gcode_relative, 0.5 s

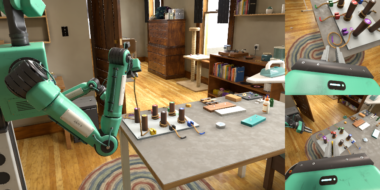R 528 -108 1156, 53 63 -56, 83 -51 21, 6. L 530 254 883, 66 -32 -67, -44 -90 -1, 22. Base. Camera 145 -1182 1420, 35 89 -31, 93 -37 -3

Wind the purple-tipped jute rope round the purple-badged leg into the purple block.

T1 G91 G1 X0.2 Y-0.3 Z0.8 A0.0 B0.0 C0.0 S0.0
